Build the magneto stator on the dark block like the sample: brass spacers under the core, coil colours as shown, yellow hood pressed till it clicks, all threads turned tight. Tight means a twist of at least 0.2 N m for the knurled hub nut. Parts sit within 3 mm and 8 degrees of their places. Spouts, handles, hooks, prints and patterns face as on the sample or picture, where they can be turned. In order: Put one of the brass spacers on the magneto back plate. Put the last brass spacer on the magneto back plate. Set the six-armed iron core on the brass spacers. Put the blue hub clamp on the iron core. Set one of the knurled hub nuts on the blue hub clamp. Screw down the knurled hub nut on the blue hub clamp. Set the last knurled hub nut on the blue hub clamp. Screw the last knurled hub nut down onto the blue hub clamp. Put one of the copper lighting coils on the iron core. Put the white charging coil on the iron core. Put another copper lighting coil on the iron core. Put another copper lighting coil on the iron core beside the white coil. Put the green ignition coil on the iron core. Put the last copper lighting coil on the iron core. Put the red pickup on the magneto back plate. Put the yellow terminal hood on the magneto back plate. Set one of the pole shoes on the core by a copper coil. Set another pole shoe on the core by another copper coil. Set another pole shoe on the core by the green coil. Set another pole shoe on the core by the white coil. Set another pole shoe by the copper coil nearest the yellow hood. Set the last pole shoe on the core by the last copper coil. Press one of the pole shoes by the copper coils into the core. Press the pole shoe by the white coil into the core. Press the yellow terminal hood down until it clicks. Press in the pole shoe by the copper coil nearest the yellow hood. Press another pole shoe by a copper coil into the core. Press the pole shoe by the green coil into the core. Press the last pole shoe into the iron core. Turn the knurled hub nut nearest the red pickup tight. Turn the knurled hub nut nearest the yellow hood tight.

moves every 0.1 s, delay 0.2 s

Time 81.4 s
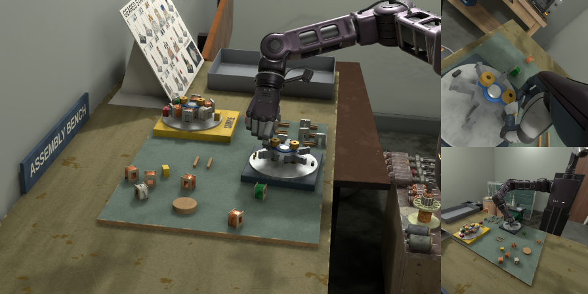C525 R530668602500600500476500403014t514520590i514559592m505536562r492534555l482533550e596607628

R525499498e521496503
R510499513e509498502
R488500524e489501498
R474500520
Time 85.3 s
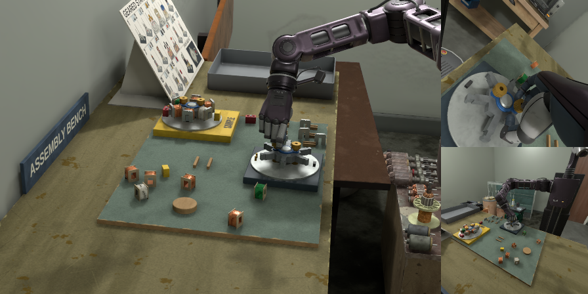C525 R536668603501600500476500403016t514520590i516562592m505536562r492534555l482533550e601605630

R505501477i499497499
R525499476i500499500
R527498491
R514499509i500501500
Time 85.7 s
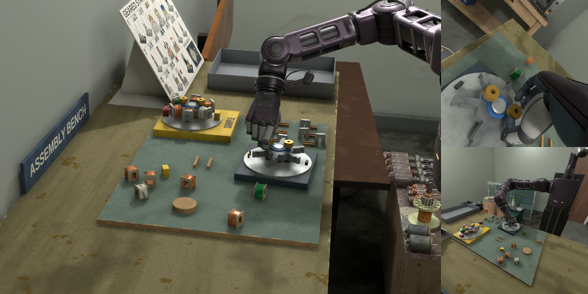C525 R532668600500600501475501403017t511518591i514558591m505536562r492534555l482533550e597606629

R491500522
R475501522
R476500504
R488500486
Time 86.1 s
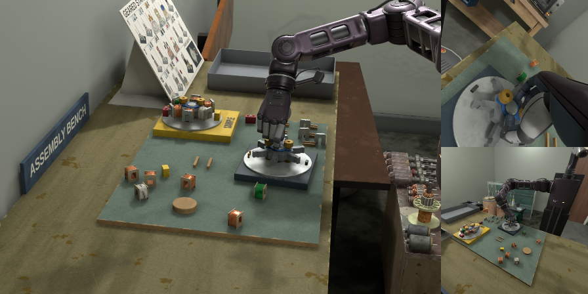C525 R533668605501600500476500403015t514520590i514560591m505536562r492534555l482533550e598606629

R508500476i500497500e508495502
R525499478i500499500
R525498491
R513498510
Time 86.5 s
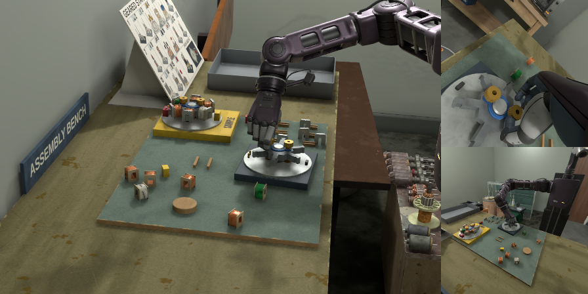C525 R534669599500600500476500403016t513519591i514558592m505536562r492534555l482533550e599605629

R491500523
R476501522
R475501506
R483499492
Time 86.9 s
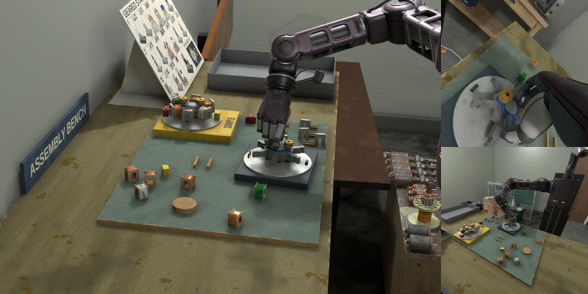C525 R533668605501600500476500403015t514520590i515559592m505536562r492534555l482533550e598606629

R492499491
hold
hold
hold
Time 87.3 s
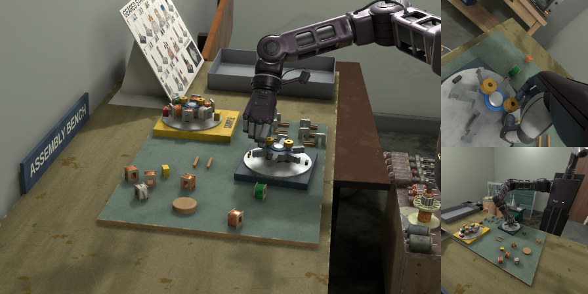C525 R528668603501600500476500403014t514520590i514559591m505536562r492534555l482533550e594606628

R510499489
R518499483500500501500
R519499493
R511499508
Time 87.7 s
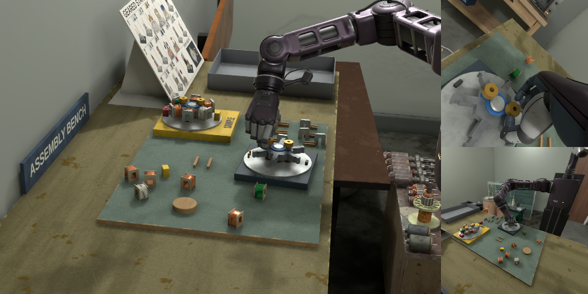C525 R531668601500600501475501403016t513519591i514558591m505536562r492534555l482533550e596606628

R491500520e491499498
R475501521e475498495
R475501504e474500494
R487500489
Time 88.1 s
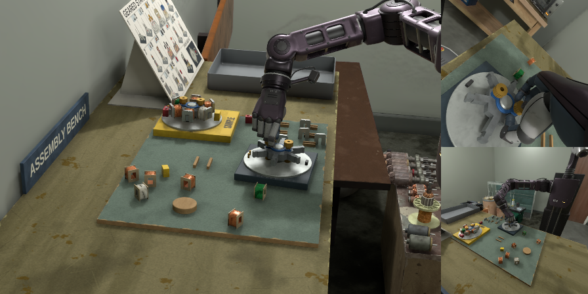C525 R530668605500600500476500403016t514520590i514562592m505536562r492534555l482533550e596605628

R510499477
R526499477
R525499493
R515500508t506502499
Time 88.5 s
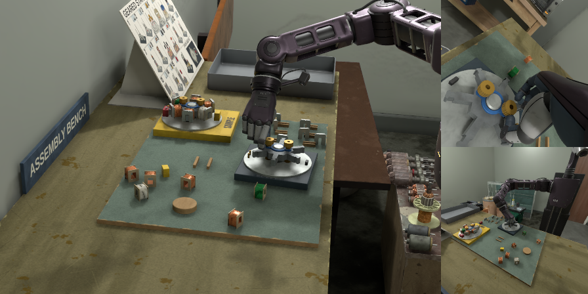C525 R531668600499600501475500403016t509518591i514558591m505536562r492534555l482533550e597605629

R493499520
R476500521
R474500505
R485501490t499500500
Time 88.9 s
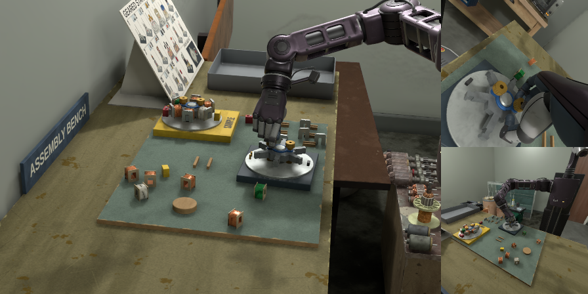C525 R531668605499600500476500403017t515520590i515563593m505536562r492534555l482533550e596606628

R508500477e506497502
R526498477e522493506
R526498493e523496505
R515499508t506503499
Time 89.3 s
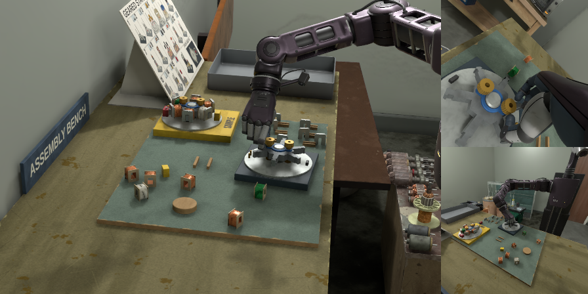C525 R529669601500600501475500403016t512518591i514558591m505536562r492534555l482533550e594606628

R492499520t503503499
R475500520t501501500
R475500505
R487501489
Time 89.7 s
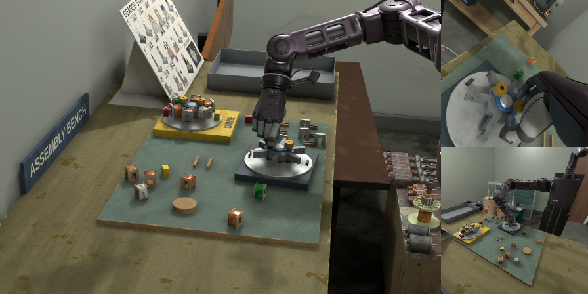C525 R532668605500600500476500403015t514520590i514561592m505536562r492534555l482533550e599605629

R509500477
R525499477
R525498493
R515499508
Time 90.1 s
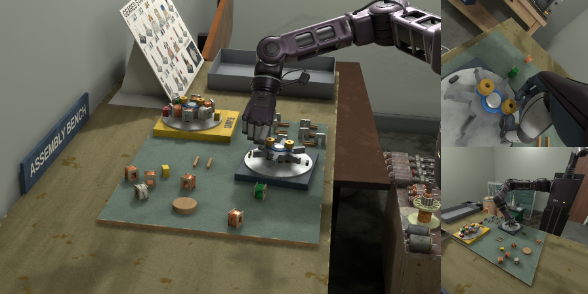C525 R530668600499600501475501403016t509518592i514558591m505536562r492534555l482533550e597606629

R493499519e492497499
R476500521e475498495
R474500509e475501494
R482500497
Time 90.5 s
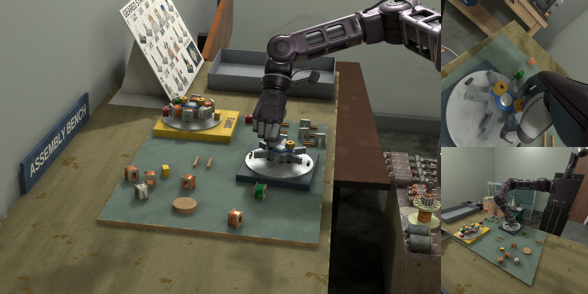C525 R532668604500600500476500403016t514520591i515562592m505536562r492534555l482533550e599605629

R493500491
R499499493
hold
hold
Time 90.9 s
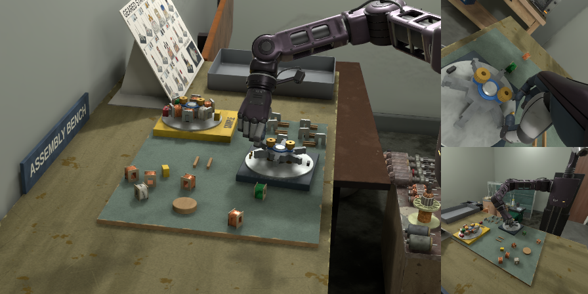C525 R526669604500600500475500403014t514520591i514558591m505536562r492534555l482533550e592606627

R500495499
R500491499
R500489499
R500491499
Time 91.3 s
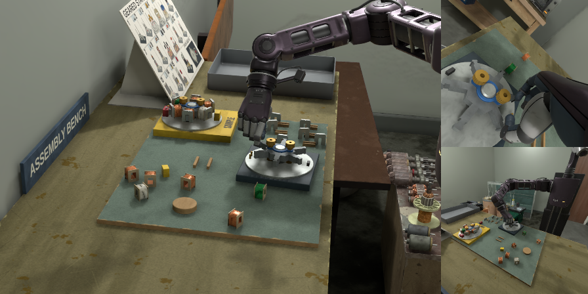C525 R526667604500600500476500403014t514520591i514558591m505536562r492534555l482533550e592605627

R500494499
hold
R501499499
hold
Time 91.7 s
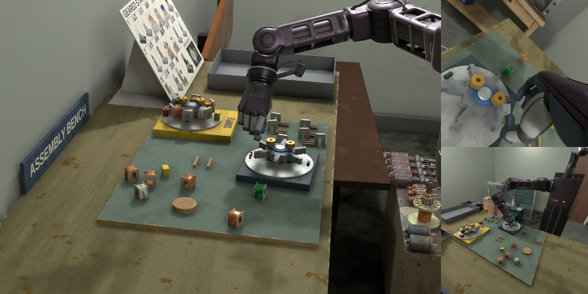C525 R526664604500600500476500403014t514520591i514558591m505536562r492534555l482533550e592604628

hold
Rt500498503i499503505
Rt500490510i498513511
Rt499479513i498524512
Rt500474509i500523507
Rt500479503i501517501
Rt499488499
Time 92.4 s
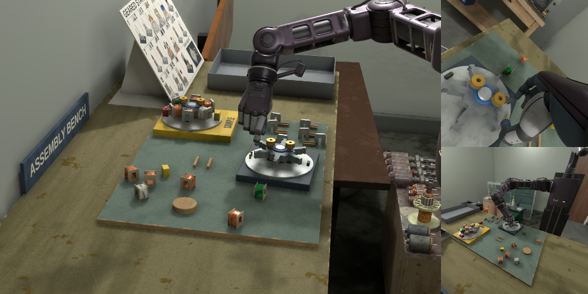C525 R526664604500600500476500403038t514506602i512577604m505536562r492534555l482533550e593604628

Rt499495499
Rt499498500
hold
hold
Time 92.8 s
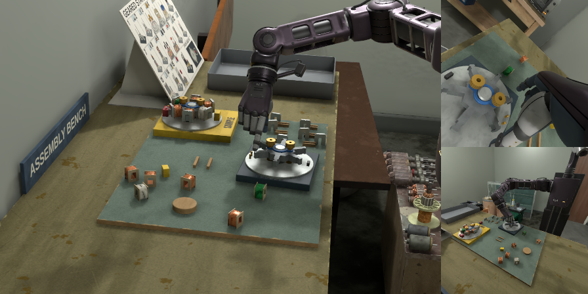C525 R526664604500600500476500403060t513490603i513589604m505536562r492534555l482533550e593604628

hold
R492497496500505500500
R483496493500511500500t500505501i500491502
R469499488500519500500t500512501i500482502
R458503484500526500500t500513501
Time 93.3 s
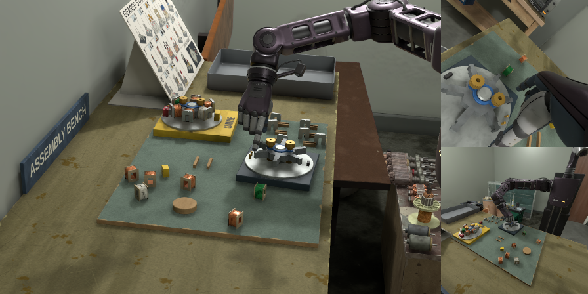C525 R525664604500600500473500404061t513489603i513589604m505536562r492534555l482533550e592604627

R452505481500531500500t500513500i500488500e472496490
R450505481500532500500t500512500i500490500e469493488
R450505481500532500500t500513500i500494500
R450505481500532501500t500506500i500495500
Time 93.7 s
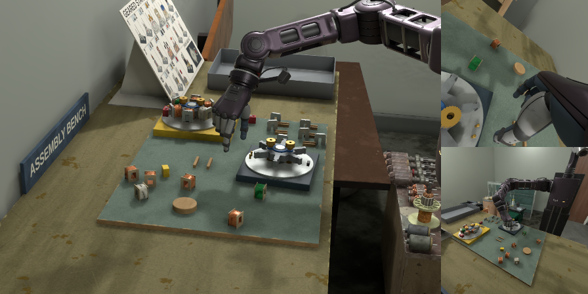C525 R507665597501600500439500421036t513505604i513570606m505536562r492534555l482533550e580603623

R450504481501532501500t500503500i500497500
R450505481501532501500t500502500
R451505482501531501500t500499500
R455505483500529501500t500505499i500494499m500500499e462498463
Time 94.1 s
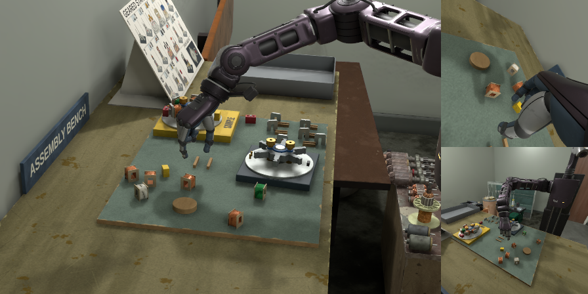C525 R489667590501600500413501450024t513513605i513564606m505536562r492534555l482533550e569601616

R465504487500523501500t500502500i500499500m500501500e470505469
R478505491501515501500t500505499i500496499e482507479
R490505496501508501500t500500501i500503500m500500501
R496503498
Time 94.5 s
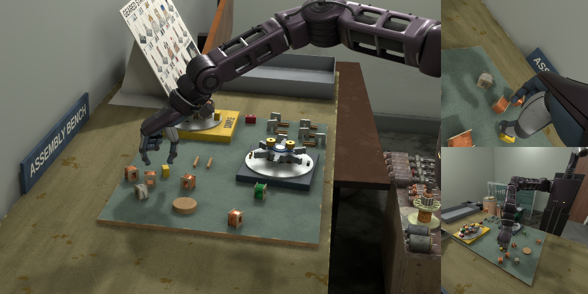C525 R470670583501600499401501489020t513516604i513560605m505537562r492534555l482533550e553600600

Rt500499500
R501500499
R501500499
hold
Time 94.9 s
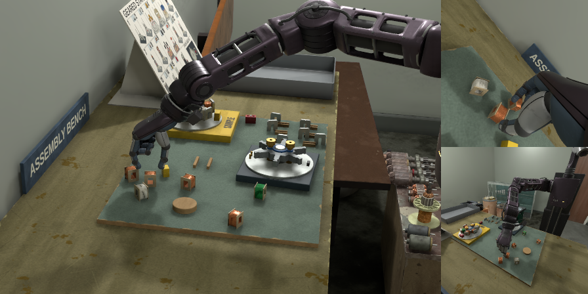C525 R468671582500600500400500494020t513516605i513562605m505536563r492534555l482533550e552601598

R501500498
R501503496
R502507494
R502510495
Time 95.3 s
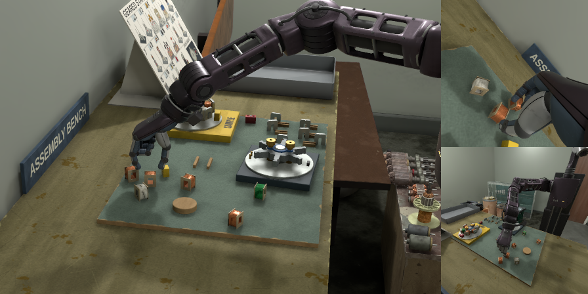C525 R469671582500600500400500494020t513516604i513563605m505536563r492534555l482533550e552601598

R501510497t500505500i500496500
R500509499
R501507500i500496500
R501503499t500503500i500496500
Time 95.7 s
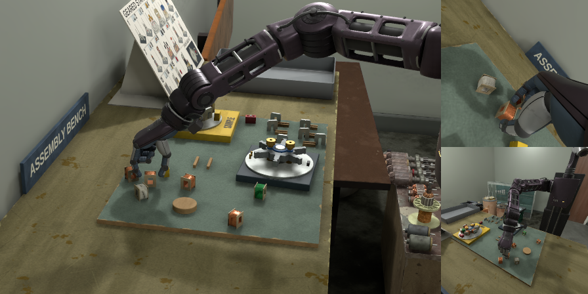C525 R469675581500600500400500493018t513518604i513561605m505536563r492534555l482533550e551603597

R501500499t500503500i500496500
Ri500496500
Rt500503500
Rt500504499i500496499m500500499
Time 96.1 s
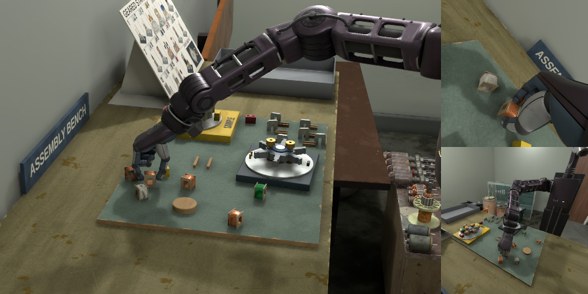C525 R469677581500600500400500493012t513522604i513556605m505536563r492534555l482533550e551604597

Rt500509497i501490497m500500498r500500498l500500498
Rt501514496i502486495m500500497l501500498
R502499499m500500497r500500497
Rt501514496i502487496m500500497l501501498
R501499499m500500497r500500498l500500498
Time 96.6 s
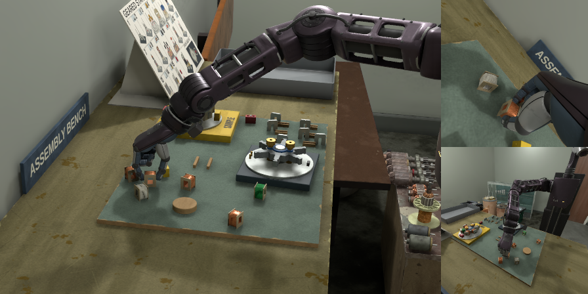C525 R469677581500600500400500494010t513523604i513555605m505536560r492534553l482533548e551604597

Rr500500498l500500498
Rm500500497r500500498l500500498
R501494499
R501484499m500500497r500500498l500501498
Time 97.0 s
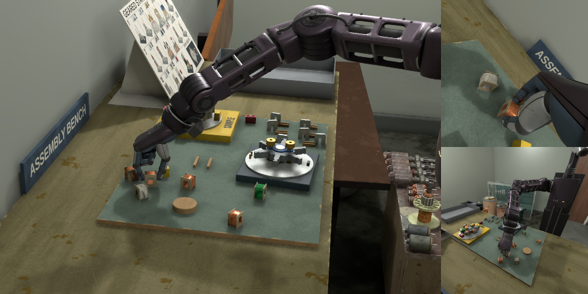C525 R469677581500600500400500494010t513523604i513555605m506537557r492533551l482533545e551604597

R507477502500501499500
R519476507500502499500e517482520
R531480513500504500500t502514496m500501499r500501499l500501499e526483529
R542486519500505500500e536489536
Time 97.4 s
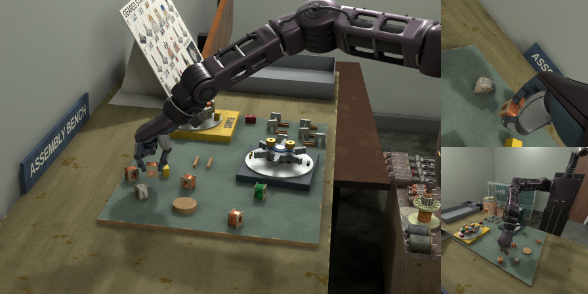C525 R471671582501600500400501494010t513523604i513555605m506537554r492533549l482534544e552601599

R547491521500506500500e541493536
R549493522500506500500
R550494522500506499500r499501499
R550494522500506499500
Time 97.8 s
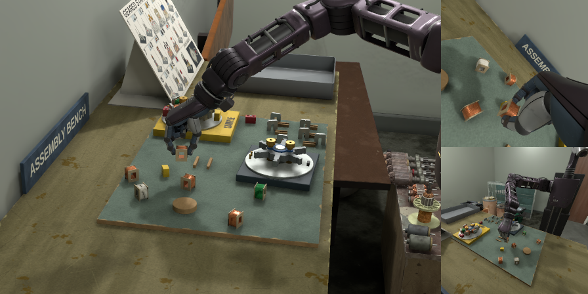C525 R489665592500600500400500503010t513523604i513555605m506537553r492534548l482535543e570595616

R550494522500506499500
R549494522501506500500
R549494522500506499500
R549495522500506499500
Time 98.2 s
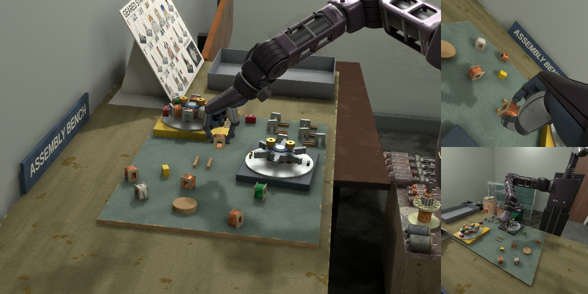C525 R509663602500600500401500511010t513523604i513555605m506538553r491535547l482535543e590595626

R549495522500506499500
R550495523500506499500
R546496521500506499500
R540500518500505499500
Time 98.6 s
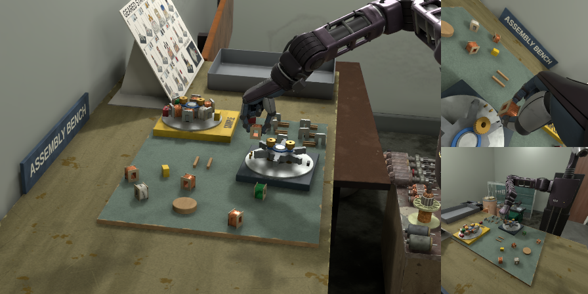C525 R529661611500600500402500520010t513523604i513555605m506538553r491535547l482535543e613600631

R528506512501504500500
R516513507
R507518503
R502519501500500499500
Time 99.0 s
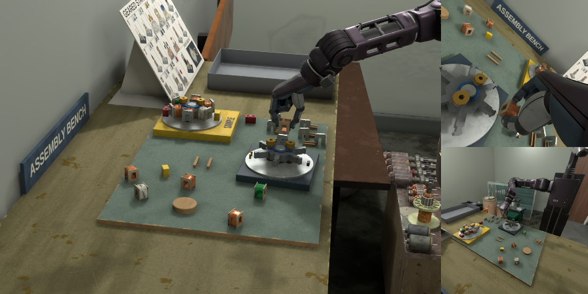C525 R541663618500600501403499525010t513523604i513555605m506538553r491535547l482535543e627604630

R499514499
R499507497
hold
hold
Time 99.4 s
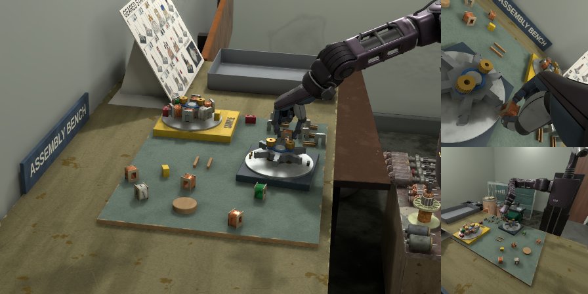C525 R542669618500600500403500525010t513523604i513555605m506538553r491535547l482535543e626605630

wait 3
R499500498
R498500498
hold
hold
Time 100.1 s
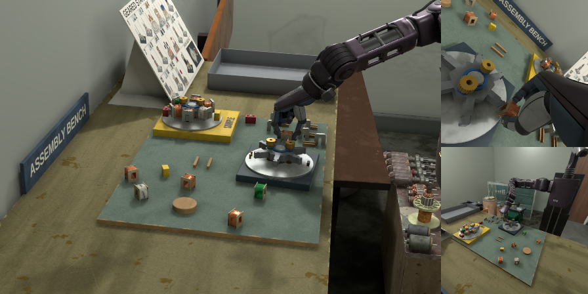C525 R542669617500600501403500525010t513523604i513555605m506538553r491535547l482535543e626604630

hold
hold
R501500499500500501500
R501501499500500502500
hold
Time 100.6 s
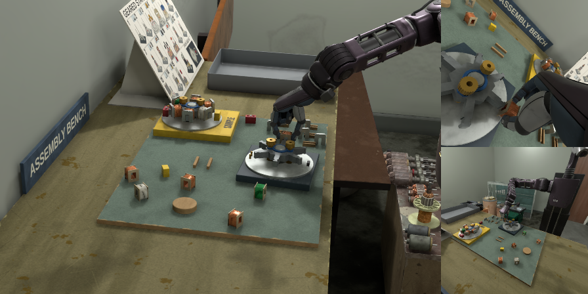C525 R541669617500600501403500525010t513523604i513555605m506538553r491535547l482535543e625604630

R499500498501500501500
R499500497
R499500496
R499500495
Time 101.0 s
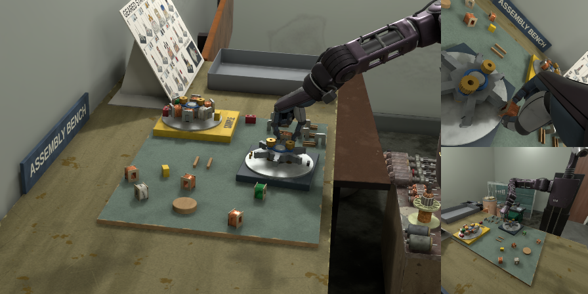C525 R541669617498600501403498525010t513523604i513555605m506538553r491535547l482535543e626605630

R498499494
R498499494
R498499493
R498500493
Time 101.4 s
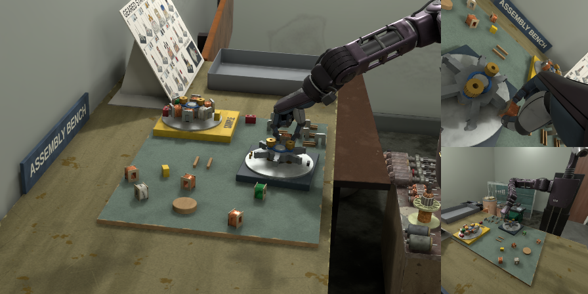C525 R541669615498600501403498525010t513523604i513555605m506538553r491535547l482535543e625604630

R498500493
R498499494
R498499494
R498500493
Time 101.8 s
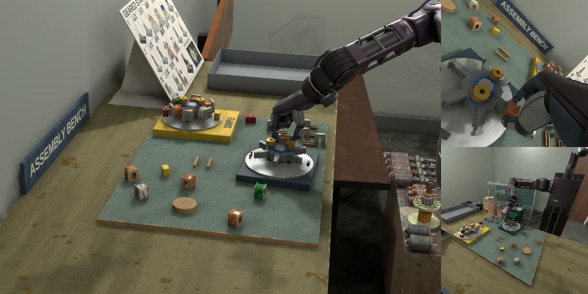C525 R540669613498600501403498525010t513523604i513555605m506538553r491535547l482535543e623604631

R499500493
R499499493
R498499494
R498500493
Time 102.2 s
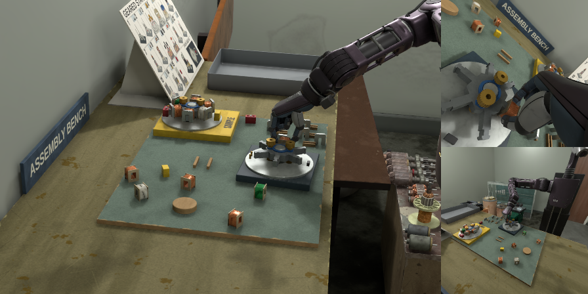C525 R540669611498600501403498525010t513524604i513555605m506538553r491535547l482535543e622604631

R498500494
R499499495
hold
R500499499
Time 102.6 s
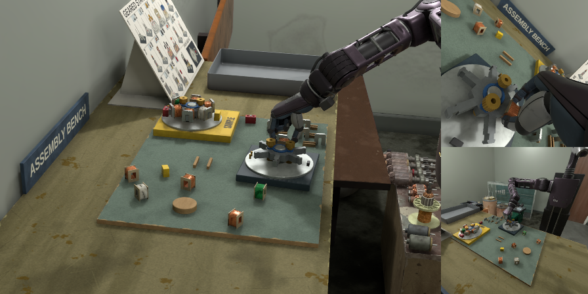C525 R539669609498600501403498526010t512524604i513555605m506538553r491535547l482535543e620604631

hold
hold
hold
hold
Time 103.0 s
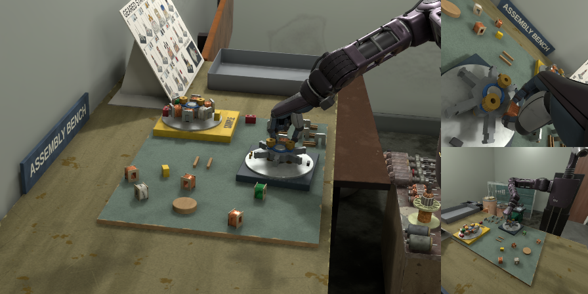C525 R539669609498600501403498525011t512523604i513556605m506538553r491535547l482535543e620604631

hold
Rt502507498i501493498
Rt501500500i500499500
Rt500498500i500502500
Rt500496500i500504500
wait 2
Rt500498500i500502500m500499504r500500501l500499503
Rm500499506r500499505
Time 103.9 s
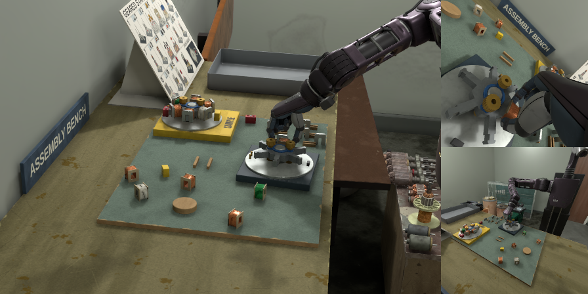C525 R539669609498600501403498525016t512520604i513559605m506538553r491535547l482535543e620604631

R500495499m500499506r500499504l501498505
R500485499i500501500m500500505
R496477497500501500500m500500504r500500502l500500502
R490472493499503500500l500500502
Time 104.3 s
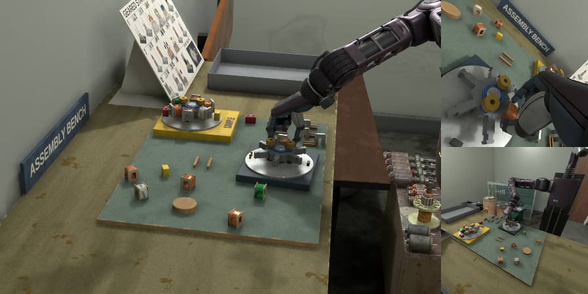C525 R539668609498600501403498525017t512518604i513561605m506536559r491534551l482533547e620604631

R478478487498506500500t501498500i500501500r500500502
R465492480498510500500
R455503476497513501500r500500502
R452507474497514501500
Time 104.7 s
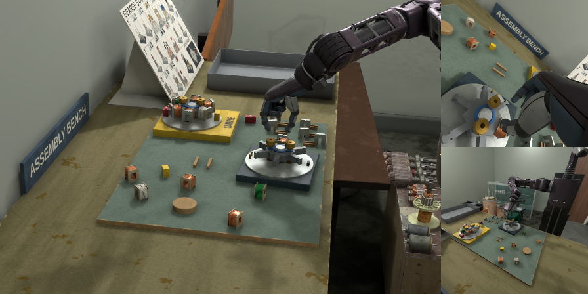C525 R531659604498600499406499533019t513517604i513562605m506536562r491534554l482533549e611600631

R453507474497514502500e435493484
R455507474497514502500r500500501
R454507474497514502500
R454507473497514502500
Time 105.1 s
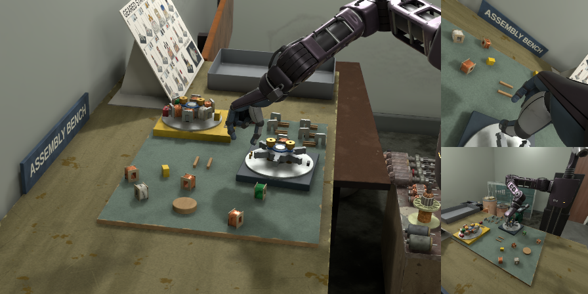C525 R514662595496600496413499549020t513516604i513562605m506536562r491534555l482533550e591597627

R454507473498514502500
R455507473498514502500
R455507474498514503500e456508462
R455507474498514503500e459508459
